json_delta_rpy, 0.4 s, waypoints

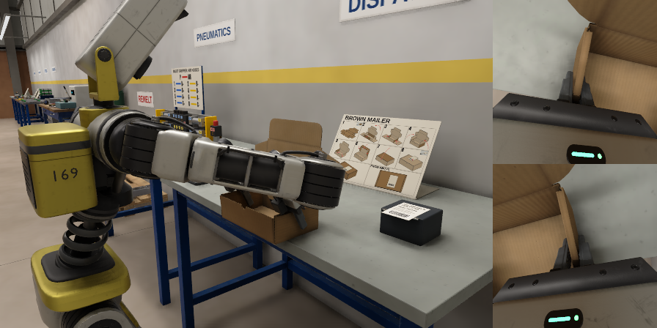R 491 -148 36, 48 0 -88, -1 -100 -1, 14. L 496 99 32, 46 0 -89, -1 -100 -1, 9. Base. Camera -186 -832 431, 57 79 -23, 81 -59 -2

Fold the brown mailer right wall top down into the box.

{"right": {"position": {"x": -0.9, "y": -5.2, "z": 0.6}, "rotation": {"roll": -0.3, "pitch": 0.9, "yaw": -0.2}, "grip": 0.04}, "left": {"position": {"x": 0.0, "y": -1.4, "z": 0.7}, "rotation": {"roll": -0.2, "pitch": -0.5, "yaw": -0.9}, "grip": 0.00}}
